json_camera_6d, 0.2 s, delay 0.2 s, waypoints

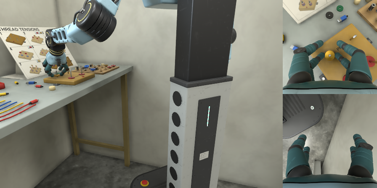R 363 191 1155, -7 86 50, 0 -50 87, 112, tips 19 -66 131, 19 66 131, -19 66 131, -19 -66 131. L -425 -112 951, -35 56 75, 83 -18 53, 32, tips 19 24 131, 19 -24 131, -19 -21 131, -19 21 131. Base. Camera 1076, -1 -95 -31
{"right": {"position": [0.363, 0.191, 1.155], "rotation": [-0.998, -0.063, -0.031, 0.005, -0.501, 0.865], "gripper": 0.112, "thumb": [0.019, -0.066, 0.131], "index": [0.019, 0.066, 0.131], "middle": [-0.019, 0.066, 0.131], "ring": [-0.019, -0.066, 0.131]}, "left": {"position": [-0.425, -0.112, 0.951], "rotation": [-0.434, -0.806, 0.404, 0.830, -0.183, 0.528], "gripper": 0.032, "thumb": [0.019, 0.024, 0.131], "index": [0.019, -0.024, 0.131], "middle": [-0.019, -0.021, 0.131], "ring": [-0.019, 0.021, 0.131]}, "base": [0.000, 0.000, 0.000]}

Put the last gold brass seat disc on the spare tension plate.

{"right": {"position": [0.363, 0.191, 1.155], "rotation": [-0.997, -0.075, -0.034, 0.008, -0.497, 0.868], "gripper": 0.112, "thumb": [0.019, -0.066, 0.131], "index": [0.019, 0.066, 0.131], "middle": [-0.019, 0.066, 0.131], "ring": [-0.019, -0.066, 0.131]}, "left": {"position": [-0.425, -0.126, 0.947], "rotation": [-0.441, -0.803, 0.402, 0.825, -0.185, 0.534], "gripper": 0.036, "thumb": [0.019, 0.026, 0.131], "index": [0.019, -0.026, 0.131], "middle": [-0.019, -0.027, 0.131], "ring": [-0.019, 0.026, 0.131]}, "base": [0.000, 0.000, -0.001]}
